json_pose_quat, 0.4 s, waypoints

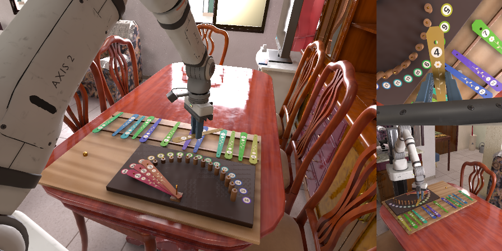R 648 36 106, 1 0 -100, 55 83 0, 21. Base. Camera 76 -258 513, 75 43 -51, 51 -86 3
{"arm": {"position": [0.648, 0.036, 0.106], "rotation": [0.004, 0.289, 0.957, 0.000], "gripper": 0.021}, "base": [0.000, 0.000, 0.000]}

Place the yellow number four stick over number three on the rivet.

{"arm": {"position": [0.576, 0.045, 0.105], "rotation": [0.001, 0.582, 0.813, 0.001], "gripper": 0.016}}
